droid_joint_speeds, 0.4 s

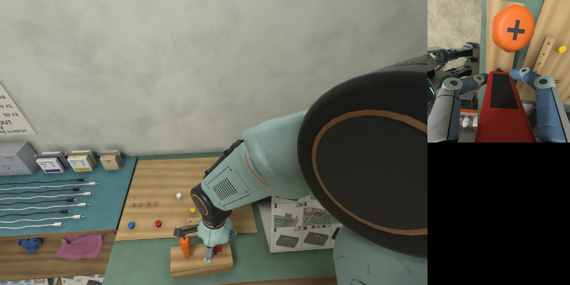R joints -32 19 127 -9 29 58, 318 201 142, 2 -1 -100, 95 -31 2, 41, tips 0 -26 145, 31 12 146, -19 17 145. Torso joints 301. Base. Camera 55 208 762, 75 -1 -66, -2 -100 0

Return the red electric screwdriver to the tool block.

[0.00, 0.01, -0.01, 0.00, 0.00, 0.00, 0.66, 0.000, -0.093, 0.046, 0.124, 0.067, 0.084, -0.103, 0.061, 0.074, 0.000, 0.000, 0.000, 0.000]
